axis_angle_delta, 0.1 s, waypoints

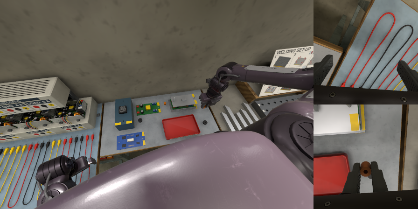R 348 -464 114, 0 0 -100, -23 -97 0, 17. L 278 289 133, 10 15 -98, -18 97 13, 110. Base. Camera 115 -30 748, 49 -21 -85, -39 -92 0

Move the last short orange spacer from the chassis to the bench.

right position: -1.9 0.2 -6.1; rotation: 0.75 -0.66 0.03 0.4; gripper: 0.7
left position: 0.1 0.1 -0.1; rotation: -0.96 0.19 0.19 0.1
base: -0.1 0.0 0.0
